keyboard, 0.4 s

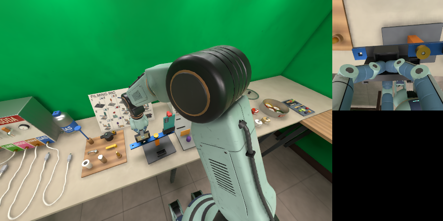R -139 549 351, 0 100 -3, 99 0 -17, 8, tips 0 -11 144, 7 0 143, -17 9 147. Base. Head -19 46. Camera 1520, 0 72 70, 100 0 0

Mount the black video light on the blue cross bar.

> d1 f9 s3 k2 q1 x8 index -1 1 1 middle 0 -1 1
